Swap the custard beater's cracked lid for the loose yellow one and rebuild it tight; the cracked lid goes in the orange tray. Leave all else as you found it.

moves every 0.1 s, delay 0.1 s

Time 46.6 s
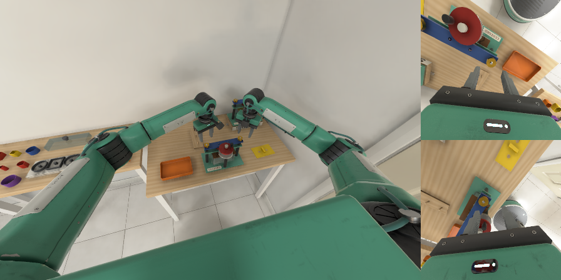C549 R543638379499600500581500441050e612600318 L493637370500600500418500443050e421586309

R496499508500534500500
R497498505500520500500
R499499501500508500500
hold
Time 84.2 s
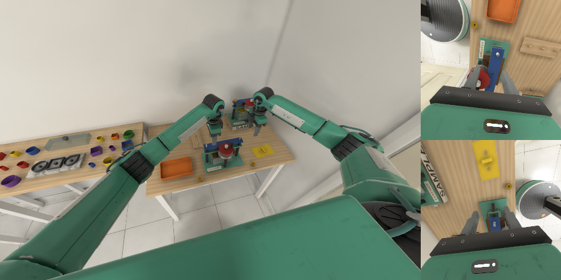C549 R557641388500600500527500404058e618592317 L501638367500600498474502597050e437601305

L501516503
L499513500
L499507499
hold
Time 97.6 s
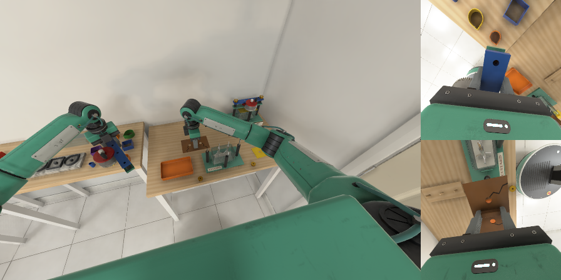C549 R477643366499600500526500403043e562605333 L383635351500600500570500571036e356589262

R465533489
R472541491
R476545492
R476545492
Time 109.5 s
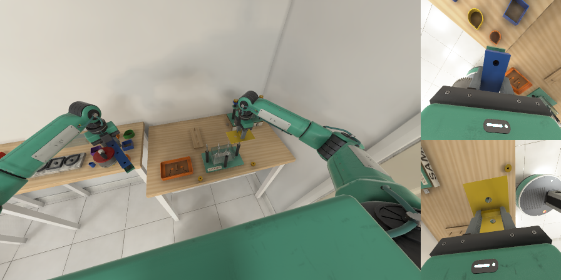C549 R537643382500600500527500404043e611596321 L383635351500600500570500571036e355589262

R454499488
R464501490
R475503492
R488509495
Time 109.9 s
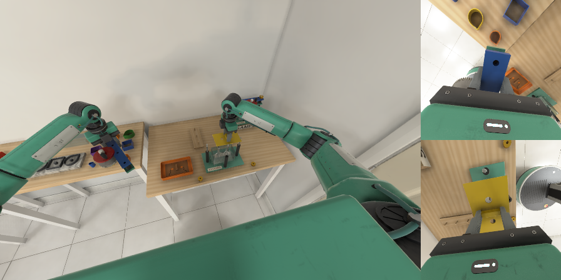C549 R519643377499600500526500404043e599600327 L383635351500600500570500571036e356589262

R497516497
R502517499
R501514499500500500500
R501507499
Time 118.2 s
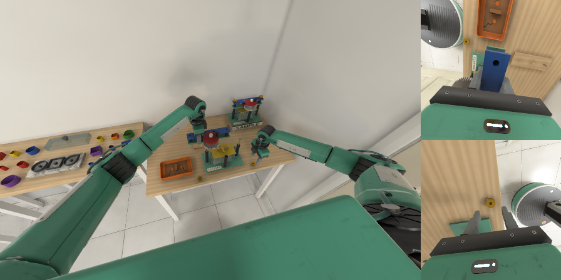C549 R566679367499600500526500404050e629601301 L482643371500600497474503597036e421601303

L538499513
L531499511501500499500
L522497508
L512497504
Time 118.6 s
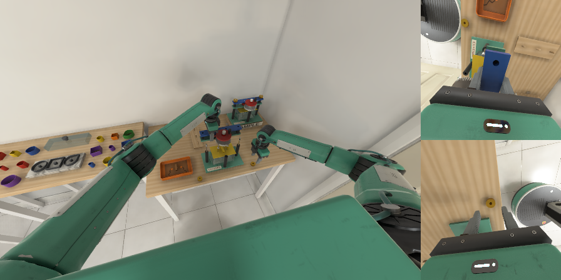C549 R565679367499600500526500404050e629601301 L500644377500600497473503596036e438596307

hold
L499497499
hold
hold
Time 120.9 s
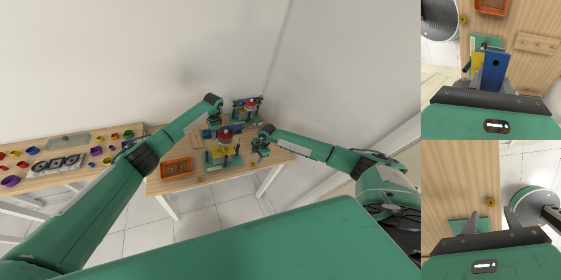C549 R566677367499600499536500407060e630599301 L502643378501600498477502597036e441594307

R504477501500471500500 L498494501500508499500
R504475501500466500500e504484505 L499493501500510499500
R503473503500462500500 L499493500500511499500
R503472504500458500500 L499493500500512499500
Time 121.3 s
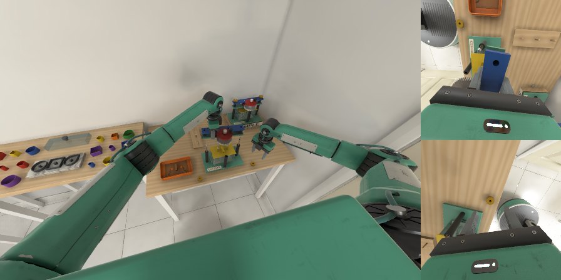C549 R567669367499600499565500424060e632594302 L501642379500600498486502599036e441593308

R502472504500455500500 L498494501500513499500
R501472506500453500500 L498493502500514499500
R499473507500451500500 L499492501500515499500
R497475507500450500500 L499492501500515499500
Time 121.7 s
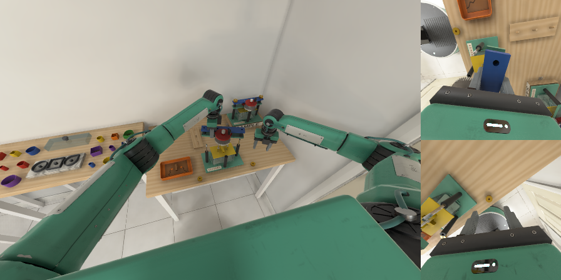C549 R569657370500600499599500486060e633588304 L501641380500600498508502600036e441590309

R495476508500449500500 L499493501500516499500
R493478509500448500500 L499493502500516499500
R491480509500448500500 L499493502500516500500
R488483509501450501500 L500494502500516500500
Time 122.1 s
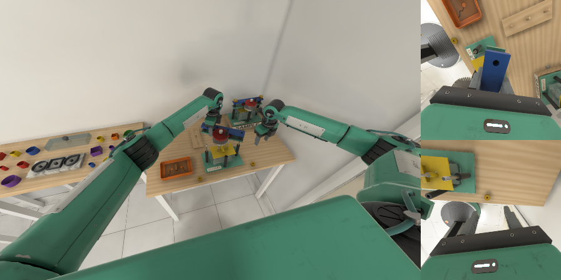C549 R567647374500600499582500557060e632585307 L501639382500600498532502595036e442588310

R486485509502451504500 L501495501499516499500
R483487508502453508500 L500495501499515499500
R480488508502455511500 L500495501500515499500
R477490505501459515500 L501496500500514499500
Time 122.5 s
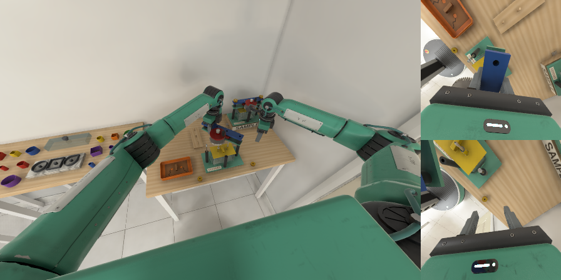C549 R561641379494600500524501597060e629583310 L501638383499600498553502585036e443585310

R475491503499462518500 L501497500499513500500
R474493501496467520500 L500497500499513500500
R473494499494471522500 L500497500499512500500
R473494497491477523500 L500497500499510499500
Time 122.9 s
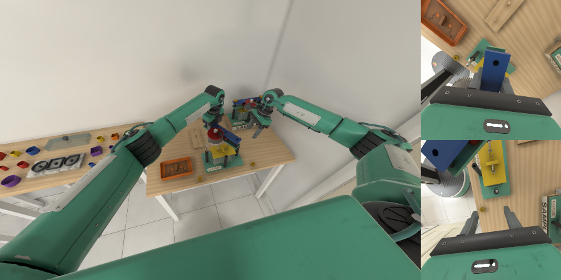C549 R551638381472595490469501595060e626585313 L502637384499600499569502572036e445584311

R473494495489482522500 L500497499499509499500
R474494494487489522500 L500497499499508500500
R475495493486494522500 L500497499499506500500
R477495493486498522500 L501496498500504500500
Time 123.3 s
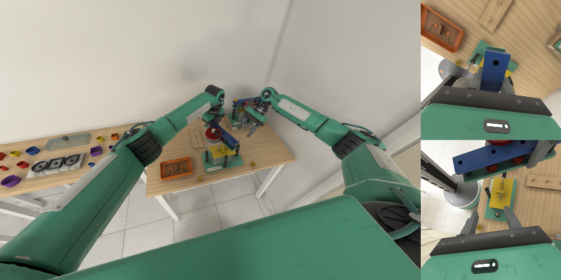C549 R540636379449578465444500583060e618591318 L502638385499600498579502561036e446583311

R478495492486499521500 L500496497500502499500
R480495492486500520500 L499497497499501499500
R481494492487500519500
R484495492488500517500
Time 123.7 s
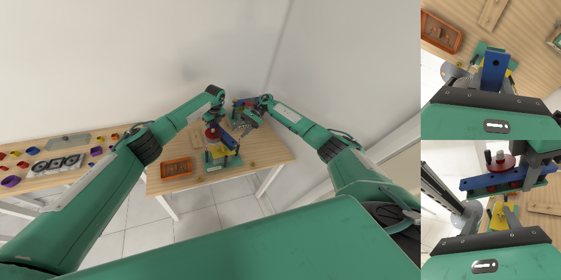C549 R531634377429550450442500582060e610600319 L503638385499600499581502558036e446582311

R487495493489500516500 L499497497499500500500
R490496493491500513500
R492497494493500511500
R494497495495500508500 L499496498
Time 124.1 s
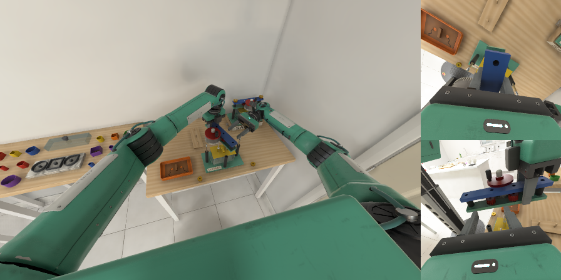C549 R526633375421524444442500582060e604607318 L503638385499600499581502558036e446582311

R496498497497501504500
R497498497498500502500
L499497497
R499498498
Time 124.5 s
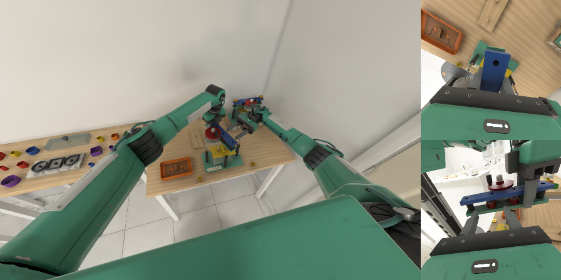C549 R525632374419514443443500582060e602609318 L503638385499600498581502558036e447582311

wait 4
L499497497
hold
hold
L499497497
hold
hold
R494499495501500500475
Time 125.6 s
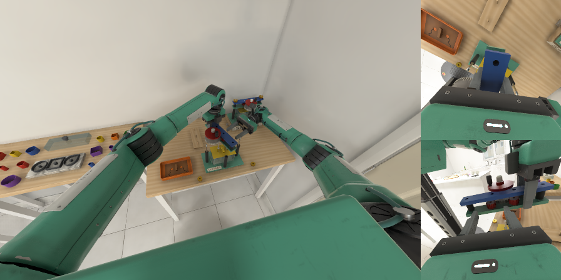C549 R525632374419514443442500582060e602609318 L503638385499600499581502558036e446582311

R489500492501499501500
R488500492e495501503
R490499493
R492498493
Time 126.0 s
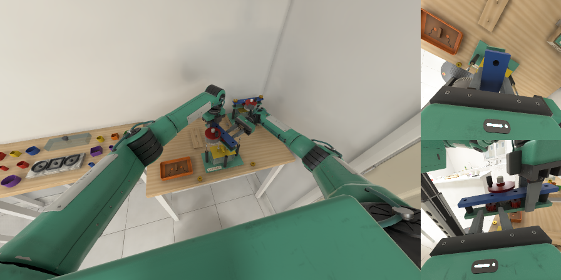C549 R522632372419513442442498581035e602610318 L503638385499600499581502558036e446582311

R492499493
R493499494
R493499493
R492499493
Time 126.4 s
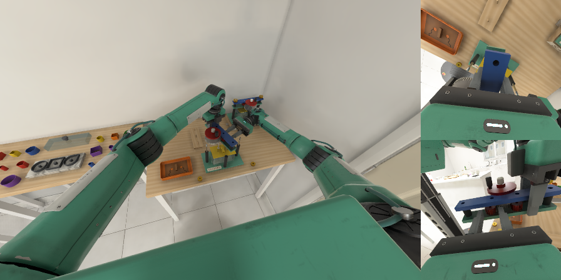C549 R518632370419513442442499581035e602610317 L503637385499600499581502558036e446582311

R492499493
R493498494
R494498494
R496499496
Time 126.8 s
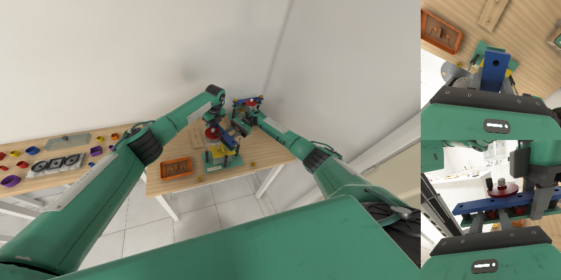C549 R516632368419513442442498581035e603611316 L503637385499600499581502558036e446582311

R498499497
hold
hold
R499498499500500500497
R499498498500500500496
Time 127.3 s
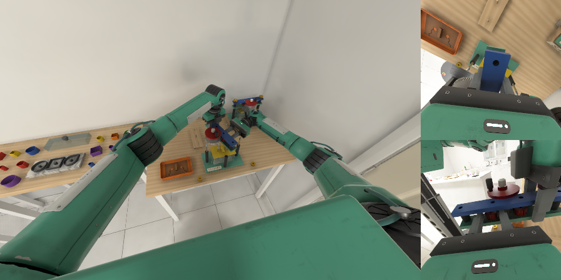C549 R515632367419513442442499581035e603612316 L503637385499600499581502558036e446582311

R499499498
R499499498500500500497
hold
R499498498501500500497
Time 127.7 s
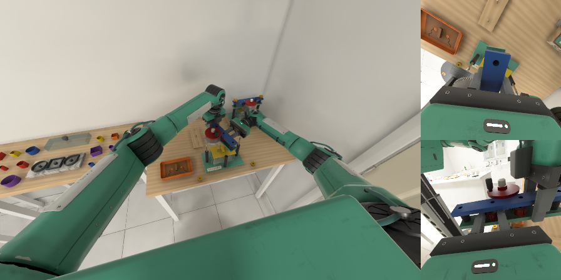C549 R515632367419513442442499581028e602612316 L503637385499600499581502558036e446582311

hold
R500499499500500500497
hold
hold
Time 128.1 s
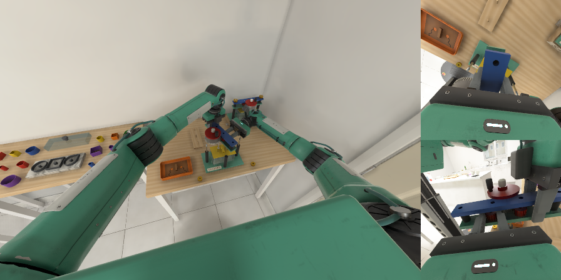C549 R515632367419513442442498581025e602612316 L503637385499600499581502558036e446582311

R499498498500500499496
R499498498500500499508
hold
R499499498
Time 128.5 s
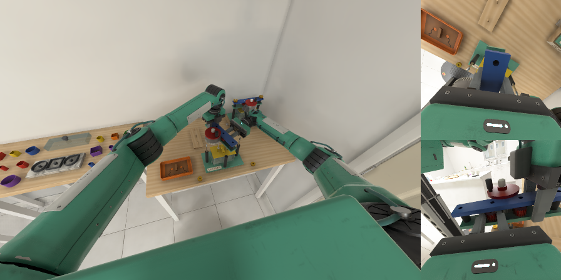C549 R515632367420513442442499581025e603611316 L503637385499600498581502558036e446582311

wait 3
R499499499
R498499500
R497498501
R497498501
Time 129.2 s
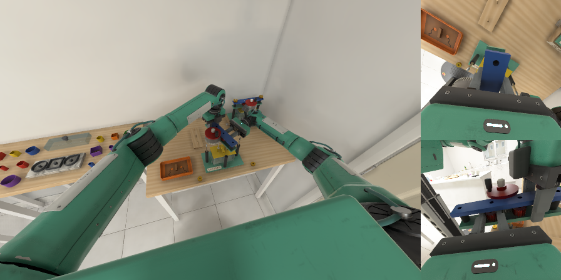C549 R514632367420513442441499581025e602611317 L503637385499600499581502558036e446582311

R497499501
R498499501
hold
hold
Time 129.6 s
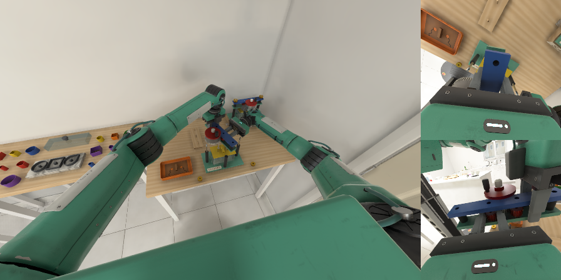C549 R514632369420513442442499581025e601611317 L503637385499600499581502558036e446582311

hold
hold
R498499498
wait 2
R499498498501500500510
R499498498501500500507
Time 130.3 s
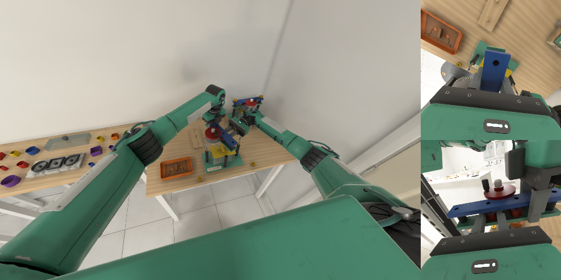C549 R513632369420513442442499581025e600611318 L503637385499600499581502558036e446582311

R500499498500500500500
hold
R499499498
hold
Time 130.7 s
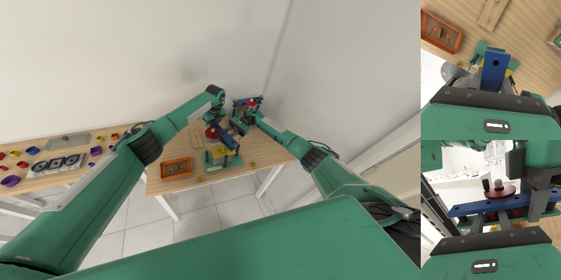C549 R513632369420514442442499581032e601611318 L503637385499600499581502558036e446582311

R499498499
R503498501
R508499504
R510499506
R510498506 L499497497
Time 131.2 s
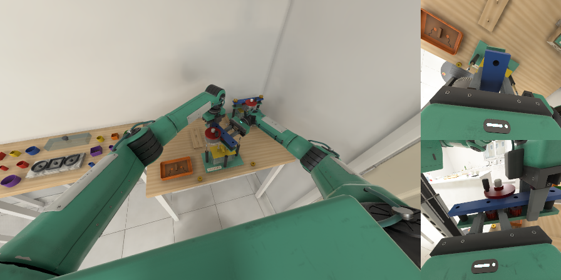C549 R515632370420513442441499581032e600611318 L503637385499600499581502558036e446582311

R510498506
R510498506
R509499505
R508499504
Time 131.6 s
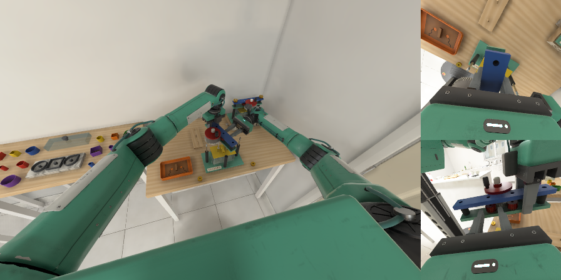C549 R519632373420513442442499581032e600610319 L503637385499600499581502558036e446582311

R505499502
hold
hold
hold
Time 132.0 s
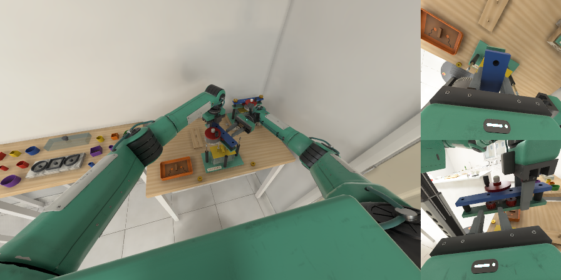C549 R522632375420513442441499581032e600609320 L503637385499600499581502558036e446582311

hold
R500499499501500499518
R502499499503500497500
R504500500505500493500
R506500501507500490500
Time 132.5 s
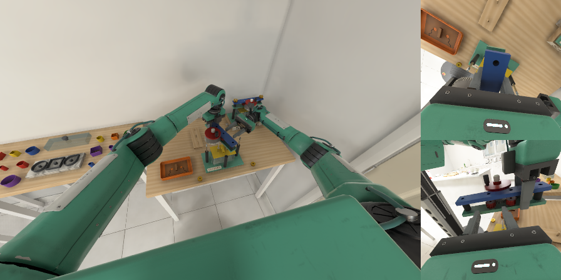C549 R523633375420517443441498581050e600608320 L503637385499600498581502558036e446582311

R509501502508500488500
R512501502510500486500
R515502503512501483500
R517502504513501481500
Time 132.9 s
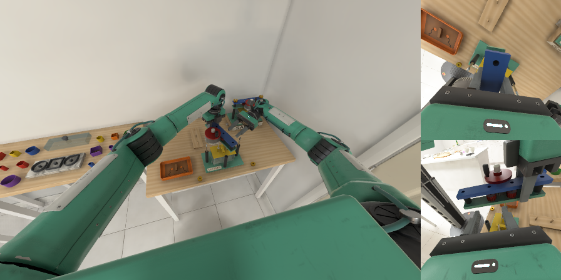C549 R527634377425539446441499581050e605603320 L503637385499600499581502558036e446582311

R519502504514500480500
R521502503514500479500 L498497497499498500500
R523502503515502479500 L498497497499496500500
R525502503515504478500 L498497497499495499500
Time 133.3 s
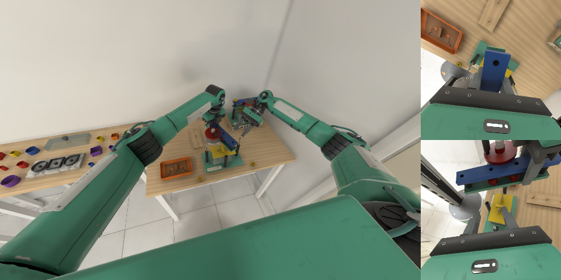C549 R536635379441569458442500581050e613595320 L502638385498600498580502560036e446582311

R526502502514509477500 L499497496500493499500
R526503501512514477500 L498497495500492499500
R526503500511521478500 L498497495499490500500
R526503498509526478500 L497497496499489500500
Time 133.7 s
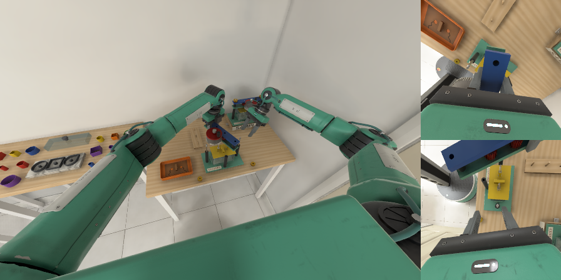C549 R547637381463591481456500590050e622587316 L502637384499600499573502568036e445583311

R526504496506531479500 L498497495499488499500e503505497
R525505494503535481500 L497497495499487499500e501505497
R522506492500540484500 L497498495499485499500
R520507491498543487500e502497499 L497498496499485499500
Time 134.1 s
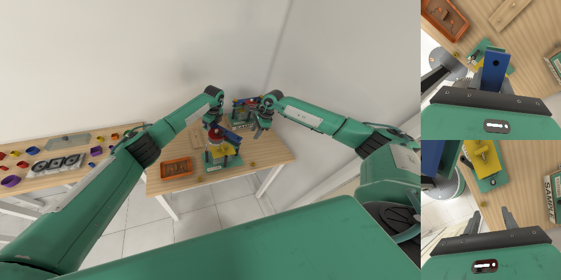C549 R558639380488599500501500600050e629582312 L501637383499600498559502580036e444585310

R518510489497546490500 L498499495499485499500
R515512488498548494500 L499499494500485499500
R512515487499550497500 L499500493500484499500
R510515487500551499500 L499500494499484499500
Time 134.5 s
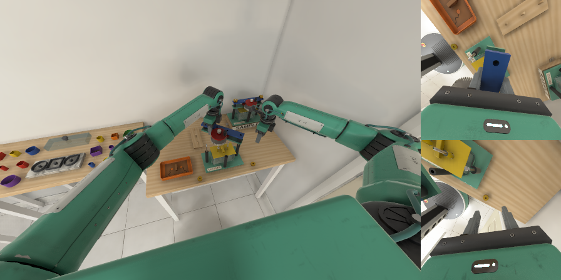C549 R565645376500600500564500577050e631582309 L501638382499600498539502592036e443587310

R506518487500552500500 L499501494499484499500
R504520488500552500500 L499501494500484499500
R502522490500551500500 L499501495500485499500
R500523491501550500500 L499501495499485499500
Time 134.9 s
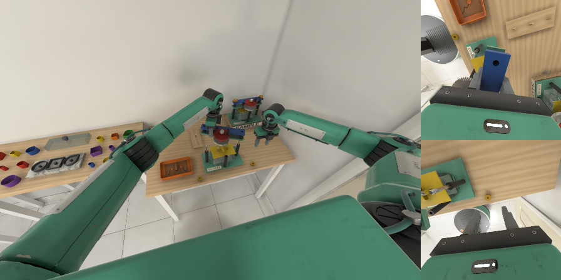C549 R568653371500600499599500511050e633585305 L501640381499600498516502599036e441589309

R498525491501548500500 L500502495499486498500
R497526491500547500500 L501502495500486498500
R496525493500544500500 L500501495500487499500
R495524494500541499500e493512501 L500501495500489499500
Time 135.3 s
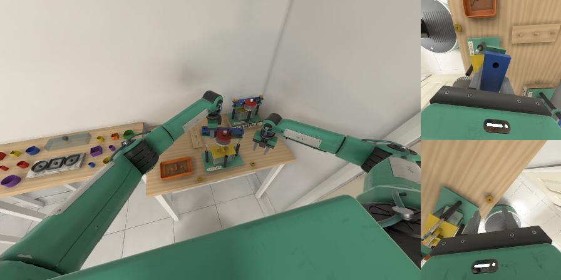C549 R568664368499600499583500445050e633590303 L501642379500600498494502600036e441592308

R495523495500536499500 L500501496500490499500
R495521496501532500500 L500501496500491499500
R495518496501527500500 L501500496500492498500
R497514497500521500500 L500499497500494498500
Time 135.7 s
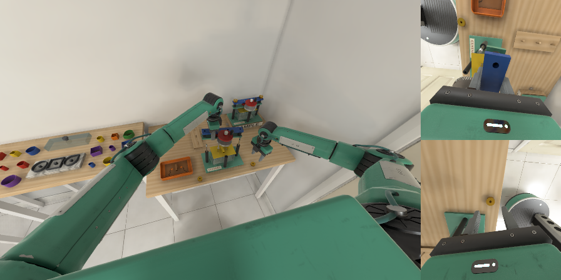C549 R566675367499600500545500411050e631596302 L501644378500600497480503598036e441594308

R497510498500515500500 L500498498500496499500
R497506498500510500500 L500498498501498499500
L500497498501499499500
hold
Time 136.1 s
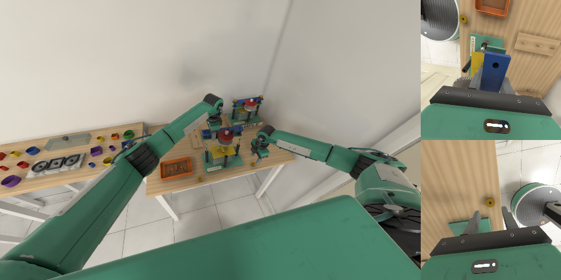C549 R565679366499600499527500404050e629599302 L502644378501600498474502597036e441595307

R500498499
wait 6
L500497499
hold
hold
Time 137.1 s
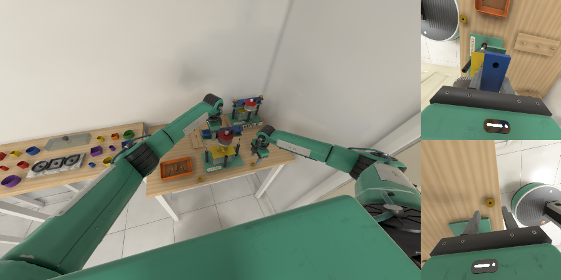C549 R565679366499600499527500404050e629599302 L502644378500600498474502597036e441595307

L499497498
hold
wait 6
L501495494
L502493490
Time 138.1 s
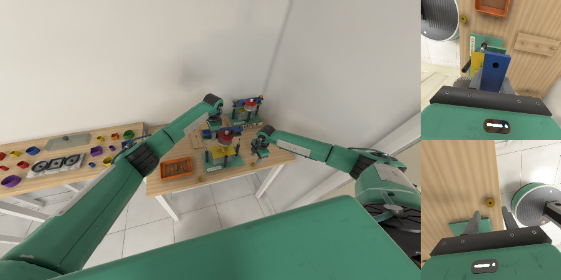C549 R565679366499600499527500404050e629599302 L502644378500600498474502597036e441594307

L502493488
L502495489
L501498493
R499499499 L500501496
